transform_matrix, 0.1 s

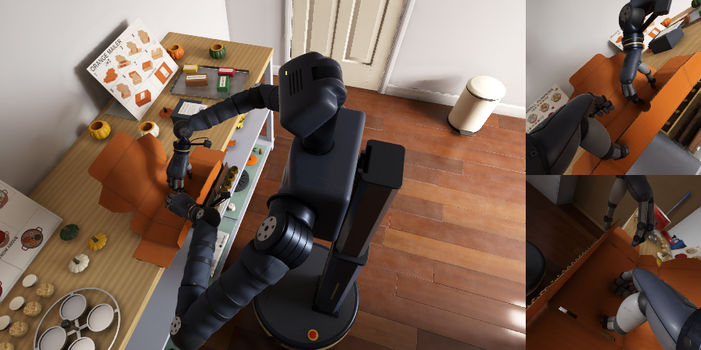R 546 -78 867, 1 0 -100, -1 100 0, 51, tips 16 15 124, 21 81 125, 4 81 125, -12 82 122, -28 84 109. L 475 57 926, 35 -14 -93, -85 36 -38, 72, tips 16 -7 125, 21 -94 125, 4 -94 126, -12 -95 122, -27 -95 107. Base. Camera -7 539 1951, 20 -55 -81, -95 -30 -3
right matrix: -1.000 -0.010 0.008 0.546 -0.010 1.000 0.003 -0.078 -0.008 0.003 -1.000 0.867; gripper: 0.051; thumb: 0.016 0.015 0.124; index: 0.021 0.081 0.125; middle: 0.004 0.081 0.125; ring: -0.012 0.082 0.122; little: -0.028 0.084 0.109
left matrix: -0.387 -0.852 0.353 0.475 -0.922 0.360 -0.140 0.057 -0.008 -0.380 -0.925 0.926; gripper: 0.072; thumb: 0.016 -0.007 0.125; index: 0.021 -0.094 0.125; middle: 0.004 -0.094 0.126; ring: -0.012 -0.095 0.122; little: -0.027 -0.095 0.107
base: 0.000 0.000 0.000

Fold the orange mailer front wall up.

right matrix: -1.000 -0.015 0.001 0.544 -0.015 1.000 0.001 -0.081 -0.001 0.001 -1.000 0.856; gripper: 0.053; thumb: 0.016 0.013 0.124; ring: -0.012 0.081 0.122; little: -0.029 0.084 0.109
left matrix: -0.534 -0.809 0.246 0.453 -0.846 0.510 -0.157 0.085 0.001 -0.291 -0.957 0.908; gripper: 0.076; thumb: 0.014 -0.003 0.125; little: -0.027 -0.096 0.107
base: 0.000 0.000 0.001
